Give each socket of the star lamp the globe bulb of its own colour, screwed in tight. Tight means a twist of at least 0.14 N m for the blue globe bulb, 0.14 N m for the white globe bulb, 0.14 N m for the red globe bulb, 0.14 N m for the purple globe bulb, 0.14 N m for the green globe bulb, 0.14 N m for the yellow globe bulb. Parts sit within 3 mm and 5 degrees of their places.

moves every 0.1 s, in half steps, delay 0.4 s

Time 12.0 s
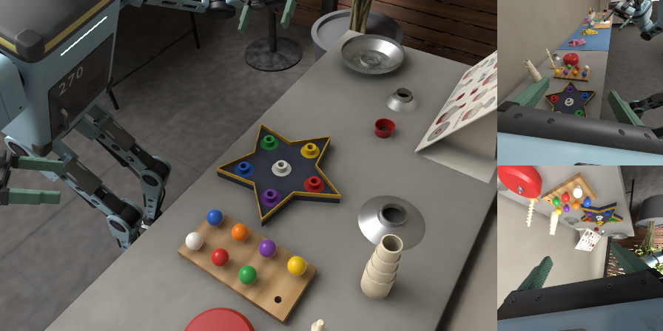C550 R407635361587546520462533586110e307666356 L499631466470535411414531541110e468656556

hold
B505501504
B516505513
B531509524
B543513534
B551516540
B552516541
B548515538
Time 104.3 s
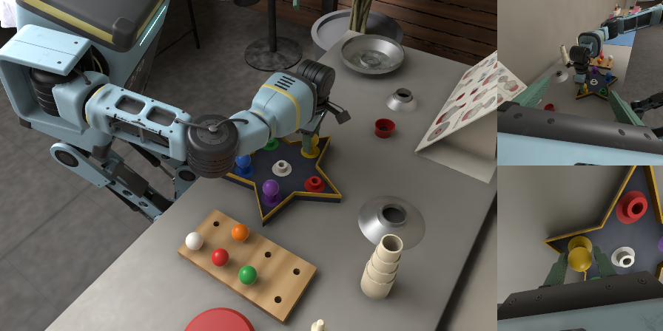C550 R529698434501600501463501407048e473639380 L536631493488535407408531524110e488656574

R500500500500536500500
R500502500500574500500
R500502500500596500500
R500502500500604500493
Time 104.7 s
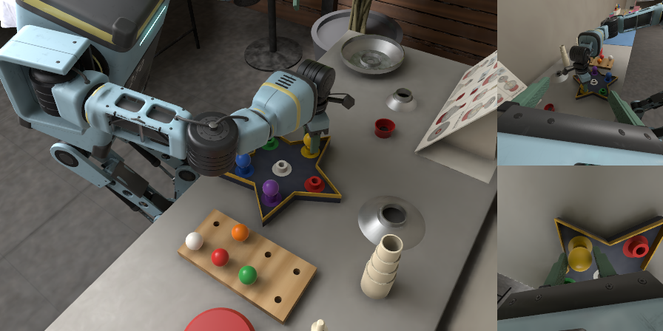C550 R529698434501600500524500403041e474637380 L536631493488535407408531524110e488656574

R500502500500608500504
R500502500500608500500
R500502500499608501500
R500502500499606501500
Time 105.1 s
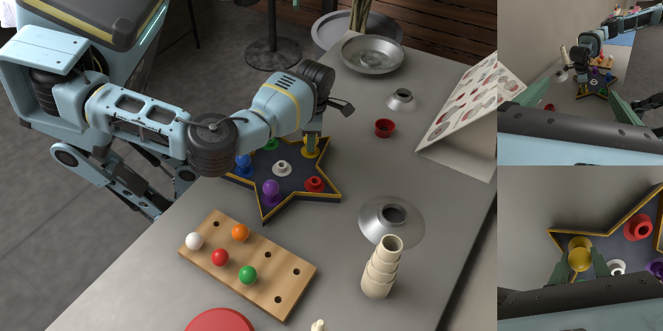C550 R529698434501600501476501403038e473639380 L536631493488535407408531524110e488656574

R500502500500606500500
R500502500500608500500
R500502500501608501500
R500502500501606501500
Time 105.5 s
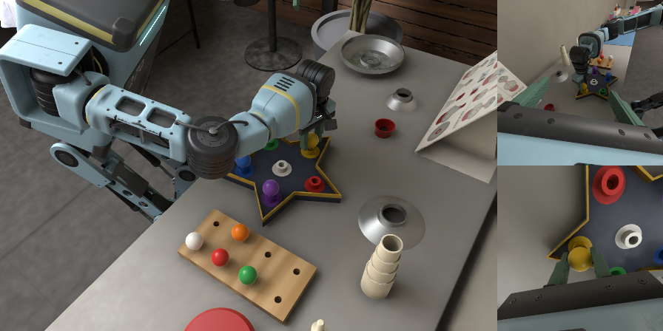C550 R529698434501600500413501451038e473641380 L536631493488535407408531524110e488656574

R500502500499606501500
R500502500499606501500
R500502500501608501500e494522506
R500502500500608500500
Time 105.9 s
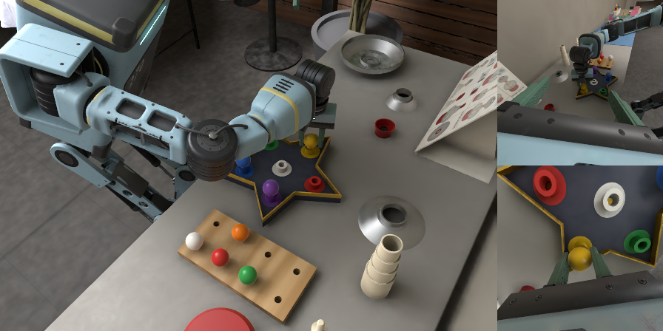C550 R529698434501600501405501530038e472643381 L536631493488535407408531524110e488656574

R500502500500606500500
R500502500500606500500
R500502500500608500500
R500502500500608500500
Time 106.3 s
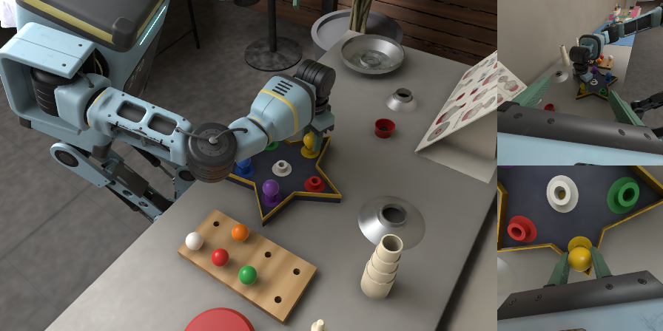C550 R529698434501600500457500590038e472647382 L536631493488535407408531524110e488656574

R500502500500606500500
R500502500500606500500
R500502500500604500500
R500502500500586500500
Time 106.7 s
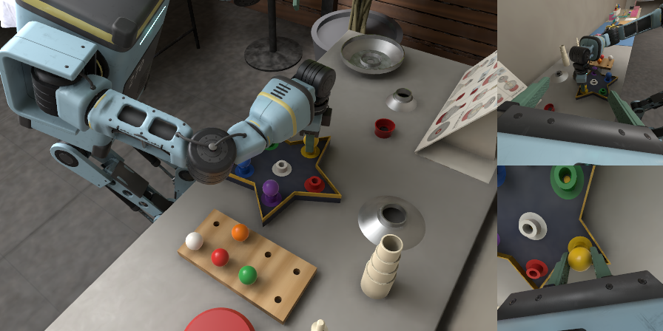C550 R529698434501600500536499593038e471650383 L536631493488535407408531524110e488656574

R500502500500564500500
R500502500500536500500
hold
hold
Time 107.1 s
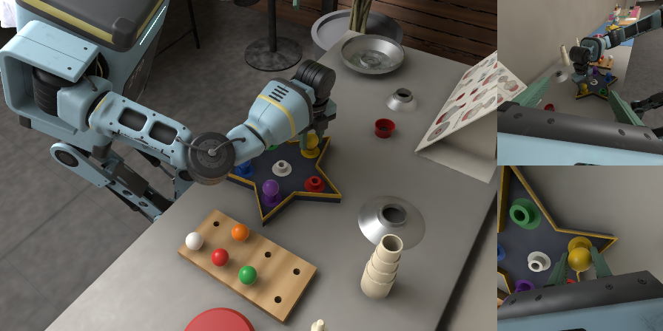C550 R529698434501600500588499548039e470654385 L536631493488535407408531524110e488656574

R499500499500504500522
hold
hold
hold
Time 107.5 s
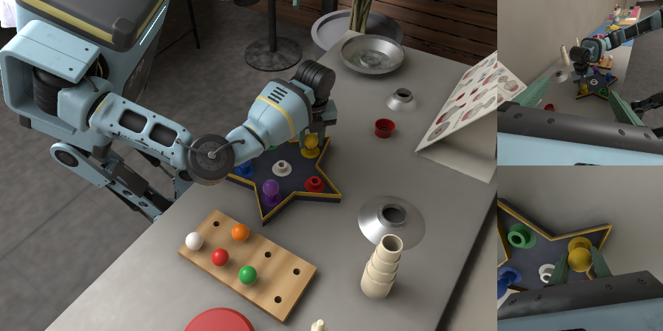C550 R529698434501600501599499513038e469655385 L536631493488535407408531524110e488656574

hold
R501494501500496500500
R501486501500490500500
R501472501501472496500
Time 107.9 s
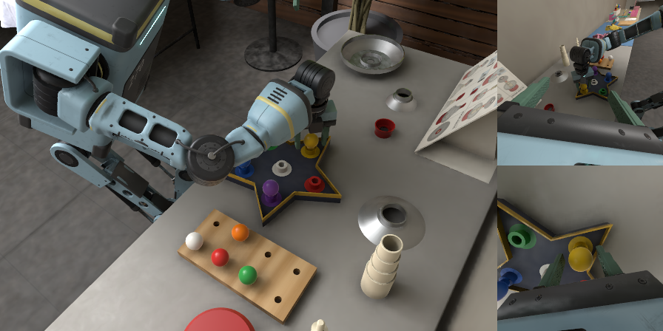C550 R529698434501600501599499511060e469656385 L536631493488535407408531524110e488656574

R503460500503452489500
R506446497506436475500
R504436496508424459500
R493442479505426448500
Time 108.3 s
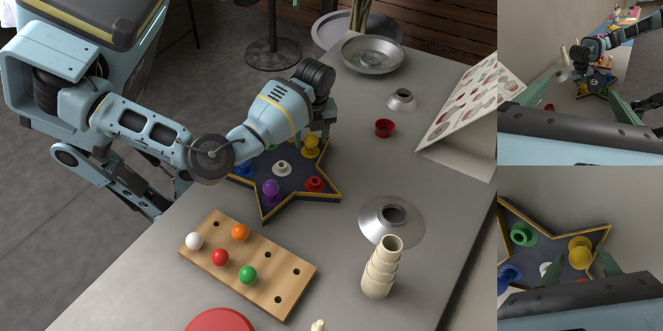C550 R529696434501600501599499517060e470655385 L536631493488535407408531524110e488656574

R481456460504434441500
R471470447498436435500
R464480437491434428500
R456486432480434430500
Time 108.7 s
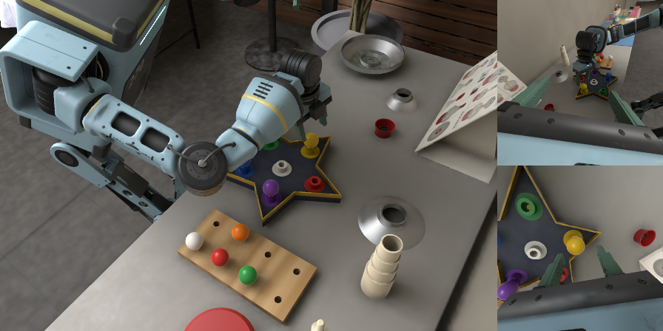C550 R530684433523597510574476562060e467651376 L536631493488535407408531524110e488656574

R449490427467438440500
R447494426457440453500
R446498424450444465500
R446500424445446472500
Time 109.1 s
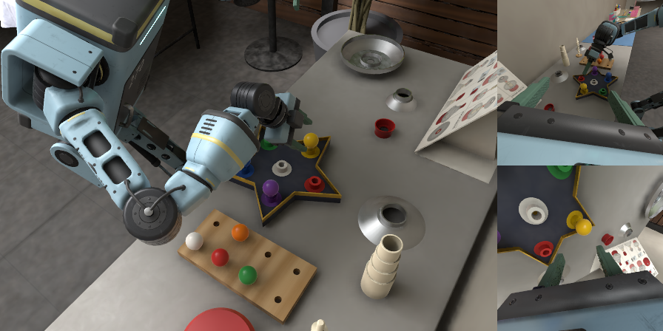C550 R523678420559576527516456588060e446653350 L536631493488535407408531524110e488656574

R444500423444446474500
R446502424444446474500
R449500427445448475500
R450500431447450479500
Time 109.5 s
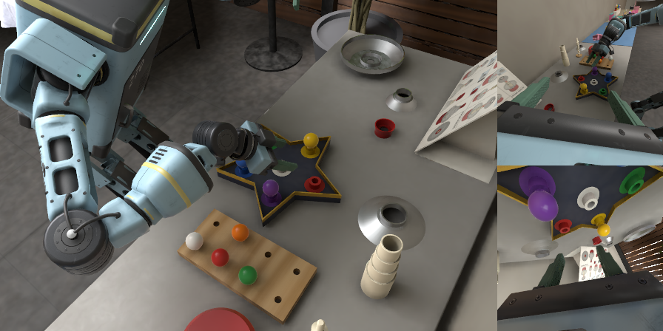C550 R511676404569564533464491593060e419645333 L536631493488535407408531523110e488656574

R451502436449454485500
R454502439451456492500
R454504439449454502500
R453506440448452512500
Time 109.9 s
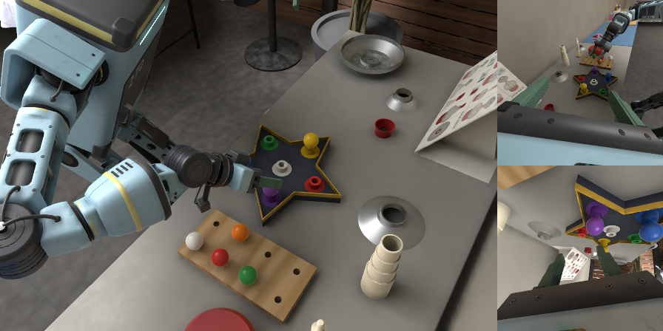C550 R499676387569564533435536566060e399631328 L536631493488535407408531524110e488656574

R451508439446448522500
R446512433442438535500
R440516430439428546500
R446524438447424549500
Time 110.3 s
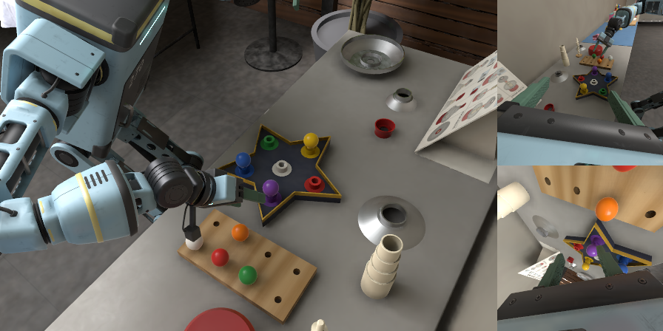C550 R488677373561574529420556522060e386622328 L536631493488535407408531524110e488656574

R458532451458428546500
R474536470473444535500
R487536487483464522500
R496526496491484511500e525508500
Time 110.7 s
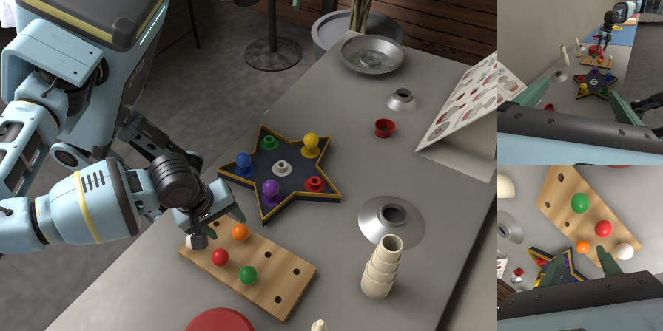C550 R476680359527596512413529460060e388621328 L536631493488535407408531524110e488656574

R499516499
hold
R500504500500500500500
hold
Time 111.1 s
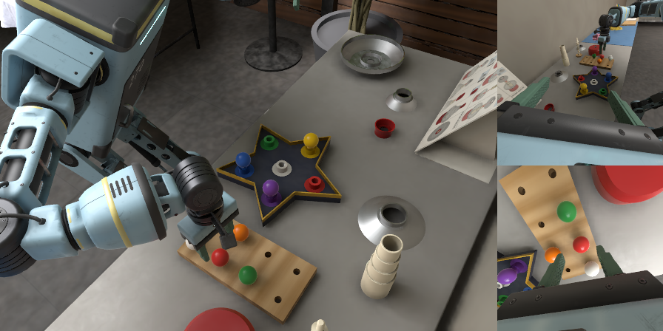C550 R471688353502600499431501428060e397628327 L536631493488535407408531524110e488656574

hold
hold
R500508500
R500520500
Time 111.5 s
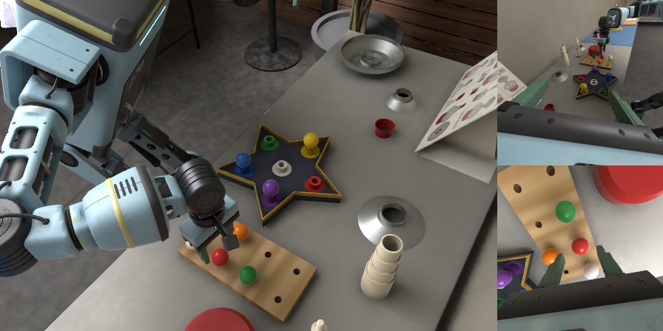C550 R471689353501600499431500428060e398627327 L536631493488535407408531524110e488656574

R500534500
R500546500
R500546500
R500538500
R499528499
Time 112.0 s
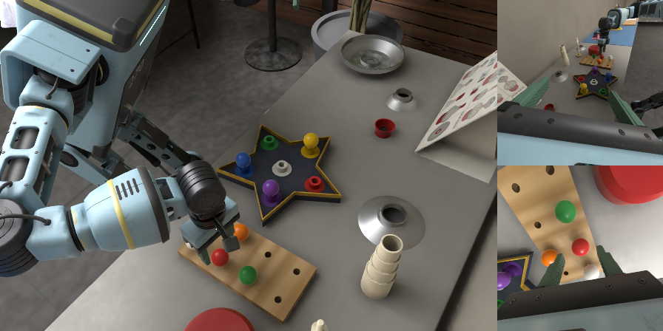C550 R471691353501600499431500428060e398628327 L536631493488535407408531524110e488656574

R500516500
R500508500
R500502500
hold
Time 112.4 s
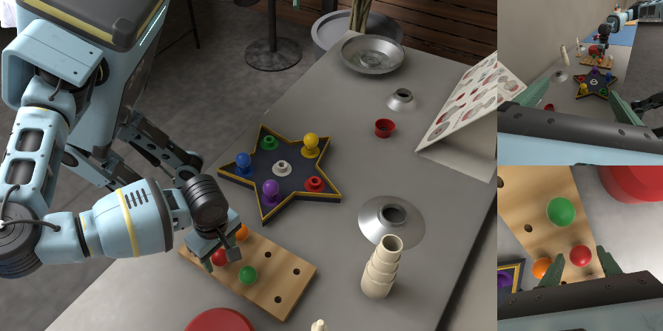C550 R471701353501600499431500428060e400630327 L536631493488535407408531524110e488656574

hold
R500500500500500500472
hold
hold
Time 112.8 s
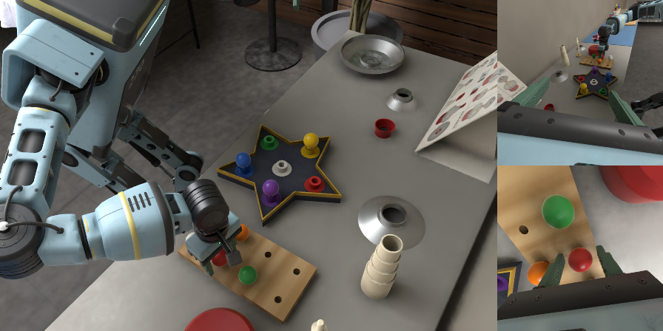C550 R471703353501600499431500428060e400631328 L536631493488535407408531524110e488656574

hold
hold
hold
R500494500500500500493
R500484500500500500504
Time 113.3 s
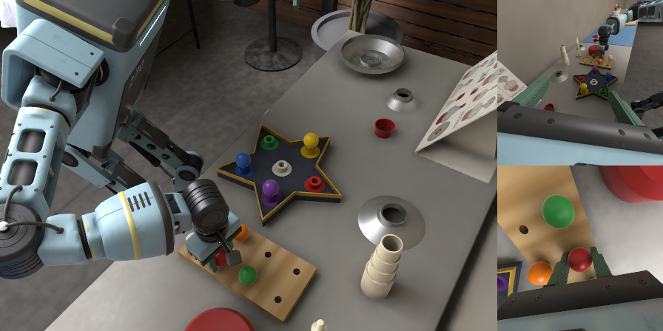C550 R471703353501600499431500428038e400631328 L536631493488535407408531524110e488656574

R500464500500496500500
R500442500501490501500
R508424506501484501500
R521414519500476500500
R538422536499472501500
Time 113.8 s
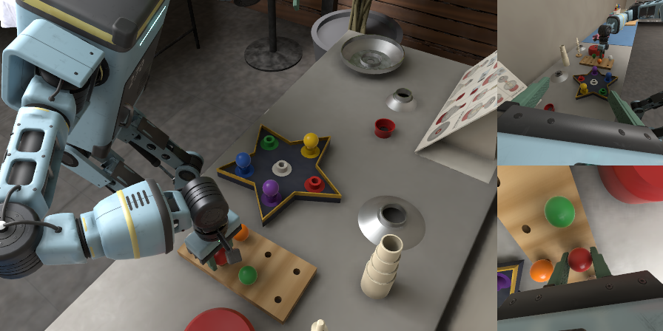C550 R471700353502600499431500428038e400631328 L536631493488535407408531524110e488656574

R559444552500472503500
R574468565501472501500
R578486569500472500500e602520524
R580494570500470500500e600516531
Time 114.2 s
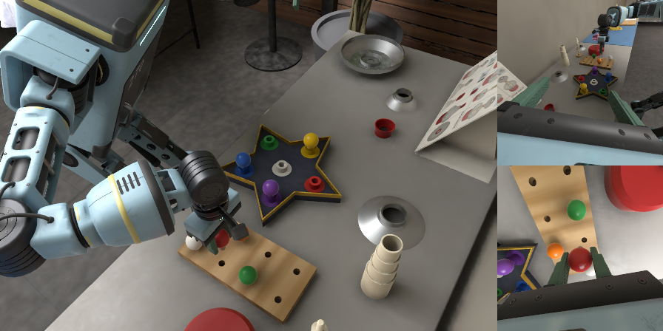C550 R474683356502600499443500418038e400628327 L536631493488535407408531524110e488656574

R580498570500470500500e600514540
R580502570501472499500
R580502570501472499500
R580500570500472500500
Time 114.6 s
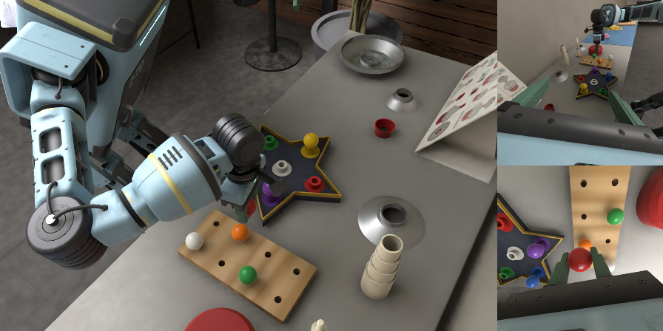C550 R490677370500600499462500408038e421633331 L536631493488535407408531524110e488656574

R580500570500472500500
R578502569501472499500
R575506566501472499500
R561518555500478497500
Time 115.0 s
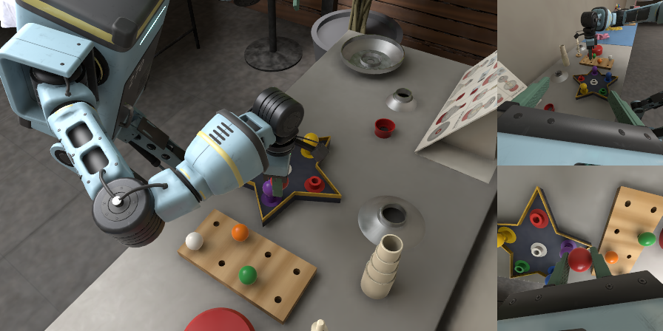C550 R508677386500600500483500401038e442635341 L536631493488535407408531524110e488656574

R542534537500484497500
R521540519
R507530507500498500500
R503516500
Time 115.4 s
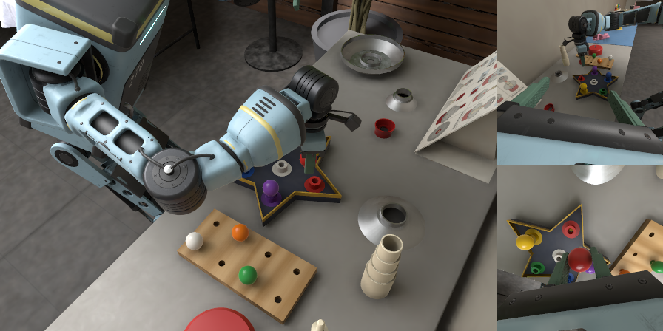C550 R524678401500600501505501400038e460636356 L536631493488535407408531524110e488656574

R500508500
hold
R499500499
hold
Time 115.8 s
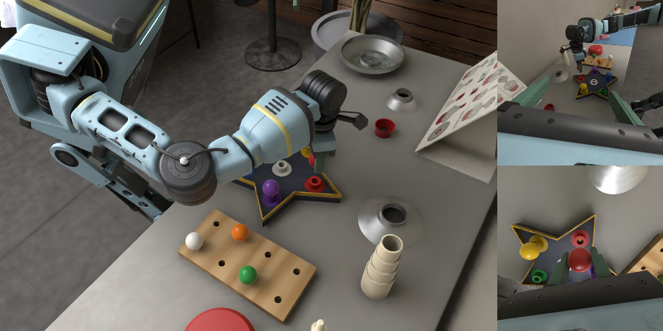C550 R529684405500600500510500400038e464638363 L536631493488535407408531524110e488656574

hold
hold
R500508500
R499518499
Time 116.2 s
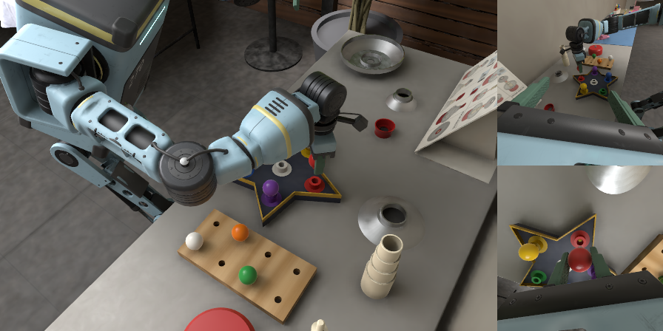C550 R529685405500600500510500400038e464639363 L536631493488535407408531524110e488656574

R499530499500502500500
R499534499
R500534500500502497500
R500528500
R500522500
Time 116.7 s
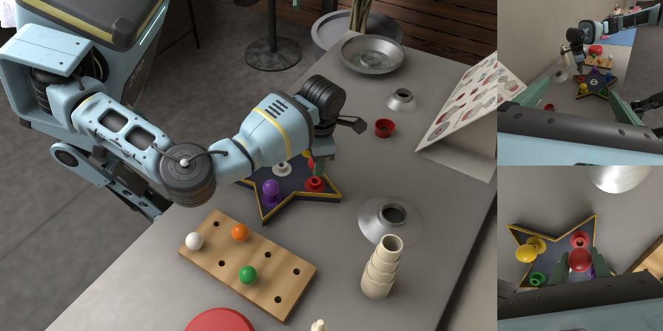C550 R528688405500600500510500400038e464639363 L536631493488535407408531524110e488656574

R500516500
R500512500
R499510499
hold
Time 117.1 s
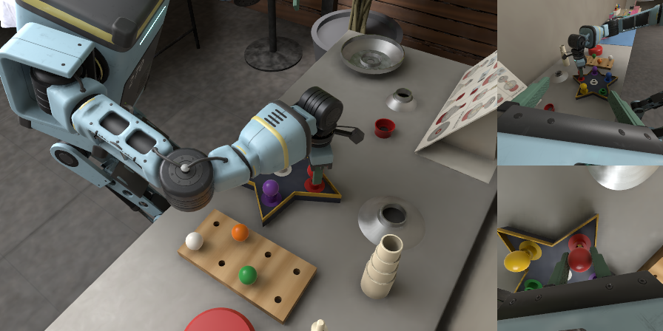C550 R528695404501600500508500400038e463643363 L536631493488535407408531524110e488656574

hold
R499504499499524501500
R499504499500550503500
R499504499501576501500
R499504499500596500500
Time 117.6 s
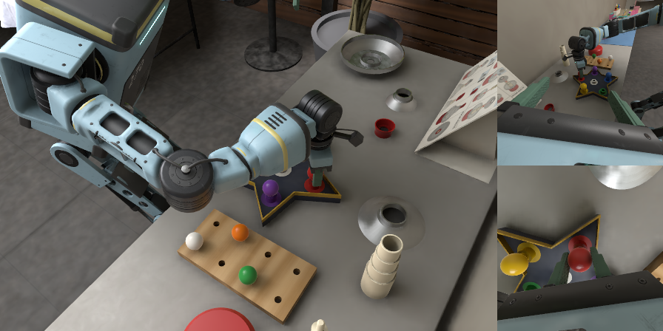C550 R529697405502600501508500400038e462644363 L536631493488535407408531524110e488656574

R499504499500606500500
R499504499500608500500
R499504499500610500500
R500504500501608501500
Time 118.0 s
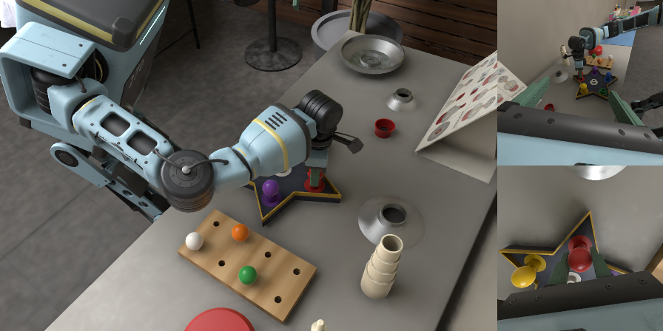C550 R528697405501600501474501403038e462645363 L536631493488535407408531524110e488656574

R499504499501608501500
R499504499500608500500
R499504499500610500500
R499504499500610500500
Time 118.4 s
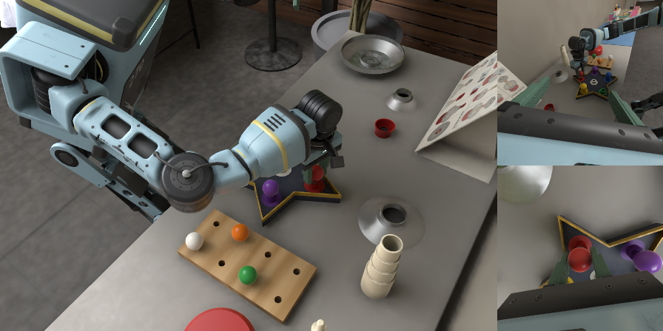C550 R529697405501600500412501452038e462647364 L536631493488535407408531524110e488656574

R499504499500608500500
R499502499501608501500e497524511
R499502499501608501500
R499502499500608500500
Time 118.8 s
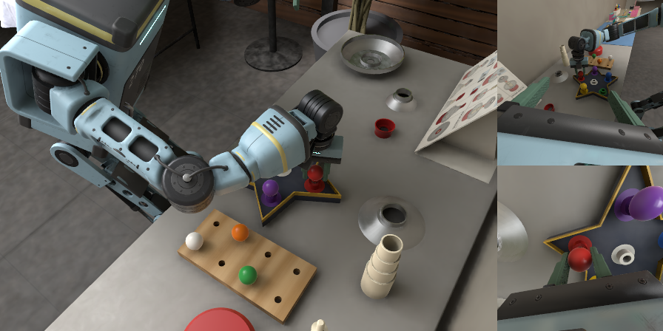C550 R529697405501600501405501531038e462650366 L536631493488535407408531524110e488656574

R499502499501608501500
R499502499501610501500
R499502499501608501500
R499502499501606501500
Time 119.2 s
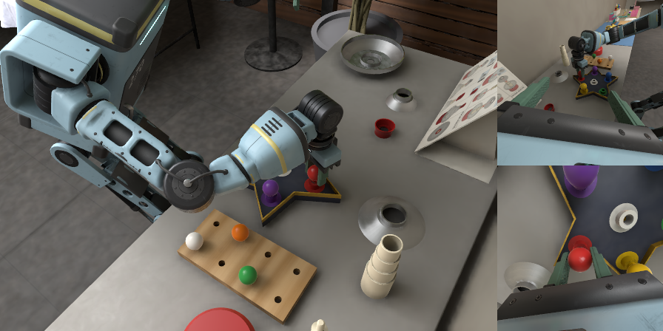C550 R529697405502600500457500590038e461655368 L536631493488535407408531524110e488656574

R499502499500606500500e496526518
R499502499500608500500
R497502500500608500500
R497502500500604500500
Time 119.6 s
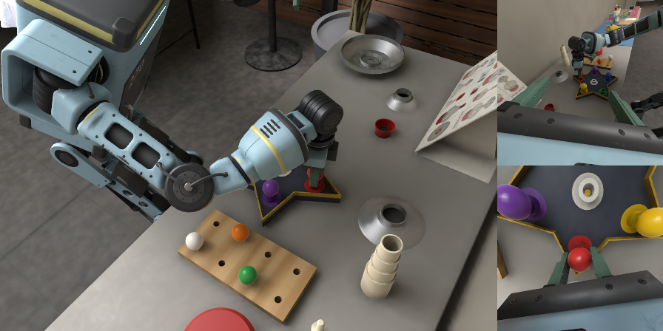C550 R529697405501600500538499593038e461658370 L536631493488535407408531524110e488656574

R499502501500584500500e498508507
R499502501500560500500e502492493
R500502500500532500500
hold
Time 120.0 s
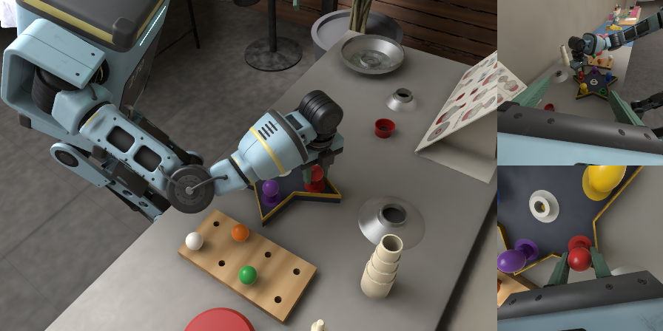C550 R529697404501600500593499536038e460663374 L536631493488535407408531524110e488656574

hold
R500502500500476500510e500482483
R500500500500450500500e505464468
R500502500500424500500e505462470
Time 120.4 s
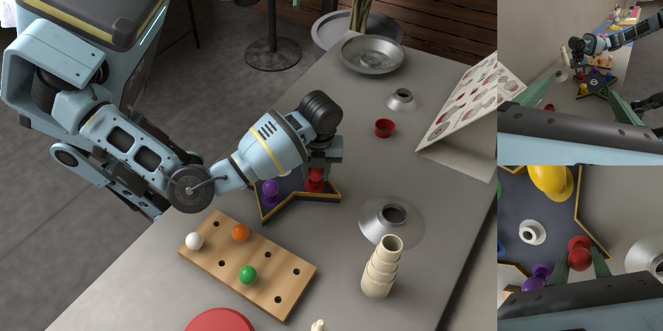C550 R529697404501600500599499489038e460663374 L536631493488535407408531524110e488656574

R500498500500404500500
R500498500500394500500
R500500500501394501500
R501498499500394500500
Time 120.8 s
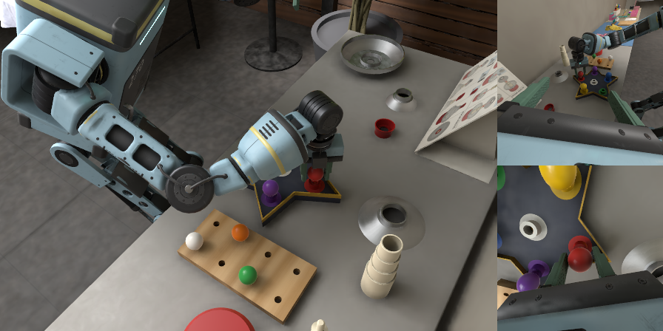C550 R529697404501600500600499507048e460660371 L536631493488535407408531524110e488656574

R500498500501394499500
R499500501501392499500
R500500500500392500500
R500500500500394500500
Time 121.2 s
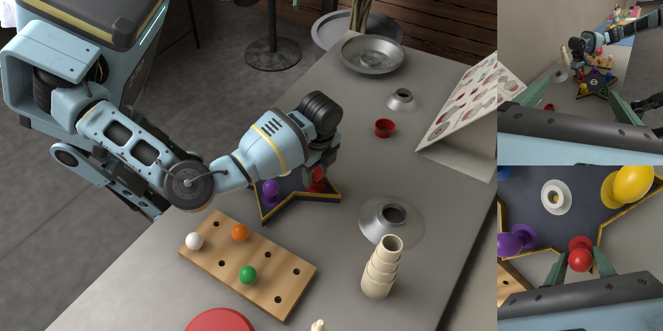C550 R529697404501600500567500574048e461654368 L536631493488535407408531524110e488656574

R500500500500394500500
R500500500500392500500
R501498501500392500500
R500500500500394500500
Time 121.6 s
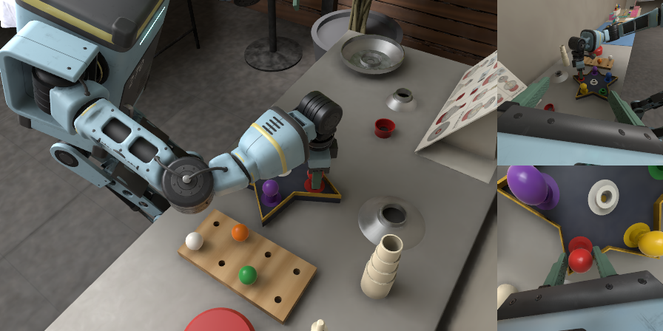C550 R528697405501600500491500600048e462650365 L536631493488535407408531524110e488656574

R500500500500394500500
R500500500500394500500
R501500499500394500500
R500500500500394500500
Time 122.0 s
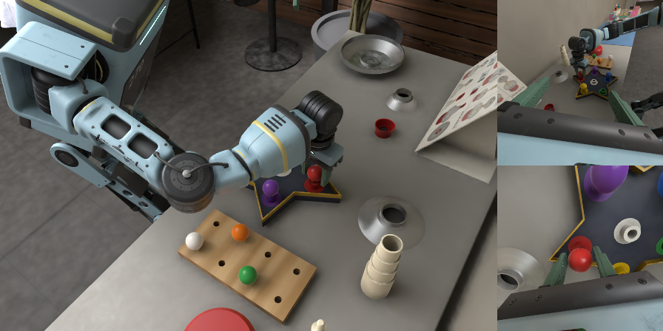C550 R529697405501600500421501561048e462647364 L536631493488535407408531524110e488656574

R500500500500392500500
R500500500500392500500
R500500500500394500500
R500500500500394500500
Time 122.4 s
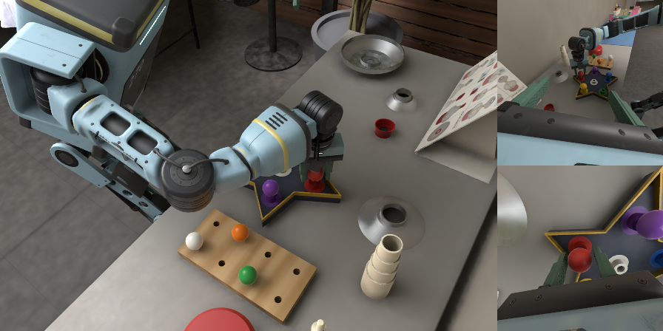C550 R529697405501600500401501485048e463644363 L536631493488535407408531524110e488656574

R500498500500396500500
R500498500500416500500
R500500500500444500484
R500502500500490500500
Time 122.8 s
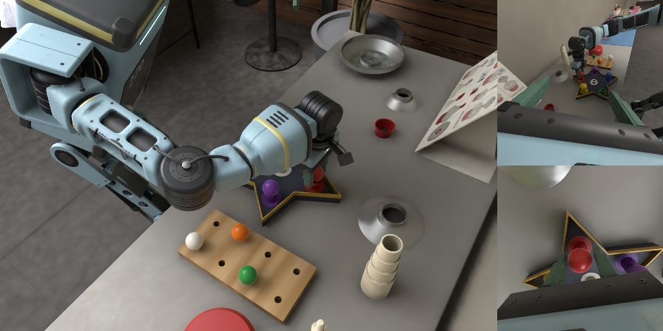C550 R529697405501600500443501418048e463641363 L536631493488535407408531524110e488656574

R500502500500536500500
R500500500500574500500
R500500500500598500500
R500502500500606500493
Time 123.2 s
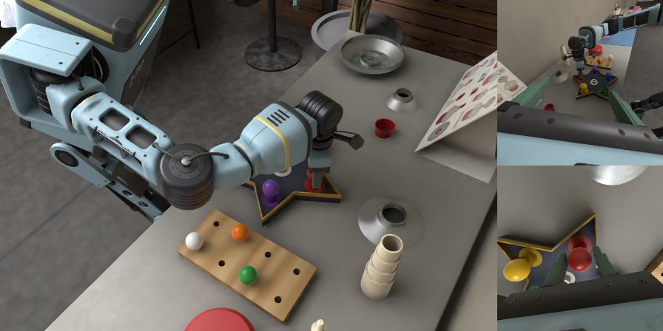C550 R529697405501600501502501400044e463640362 L536631493488535407408531524110e488656574

R500502500500606500504
R500502500501606501500
R500502500501608501500
R499502499500608500500
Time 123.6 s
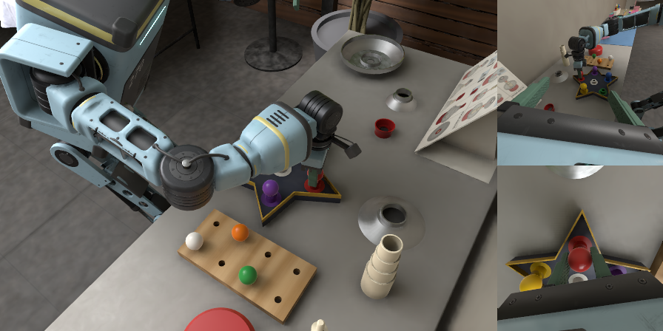C550 R529697405501600500455501410038e463641362 L536631493488535407408531524110e488656574

R499502499500606500500
R499502499500606500500
R499502499500608500500
R499502499500608500500
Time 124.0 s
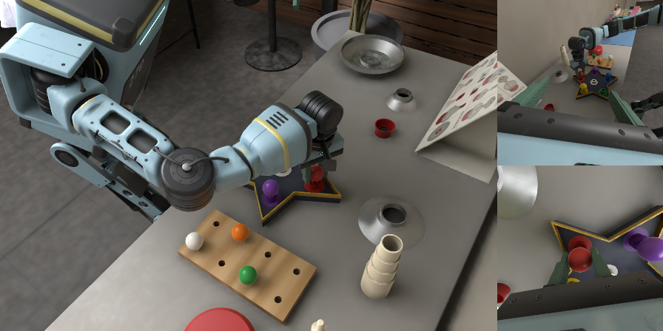C550 R529697405501600501404501471038e463643363 L536631493488535407408531524110e488656574

R499502499500608500500
R499502499501606501500
R499502499501606501500
R499502499500608500500
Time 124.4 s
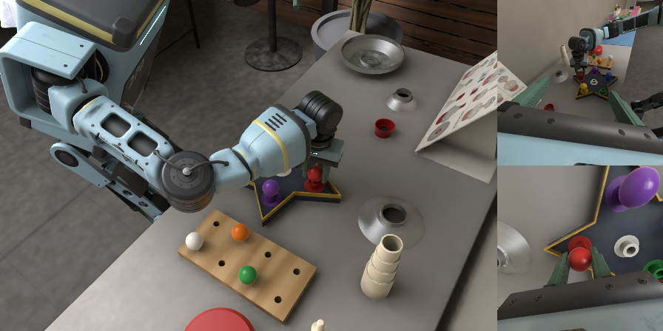C550 R529697405501600500413501550038e462646364 L536631493488535407408531524110e488656574

R499502499501608501500
R499502499501608501500e497524511
R499502499500608500500
R499502501500606500500
